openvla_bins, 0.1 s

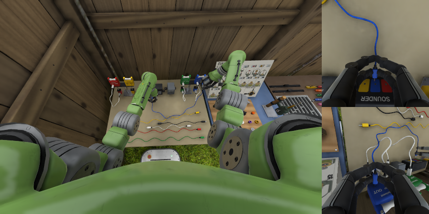R 313 -153 804, -43 45 78, -90 -12 -42, 0, tips 19 -3 146, 18 5 147, -18 10 146, -18 -12 146. L -71 -61 885, 0 43 90, -100 4 -2, 0, tips 18 4 146, 18 -5 147, -18 -11 146, -18 10 145. Base. Camera 816, 0 -44 -90

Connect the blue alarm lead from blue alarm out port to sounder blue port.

128 126 129 128 128 128 0 128 128 128 128 128 128 128 128 128 128 128 128 128 128 128 128 128 128 0 128 128 128 128 128 128 128 128 128 128 128 128 128 128 128
